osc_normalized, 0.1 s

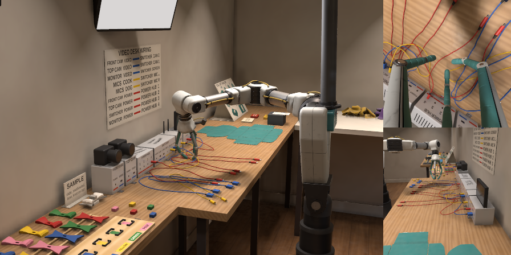R 614 -282 96, -1 -31 -95, 8 95 -31, 41, tips 0 -40 199, 17 10 199, -17 10 199. Base. Camera -146 1704 717, 35 -91 -22, -93 -36 0

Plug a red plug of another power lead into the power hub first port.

[-0.092, 0.016, -0.021, 0.058, -0.028, -0.275, 0.53, 0.000, 0.000, 0.000, 0.000, 0.000, 0.000, 0.000, 0.000, 0.000, 0.000, 0.000, 0.000]
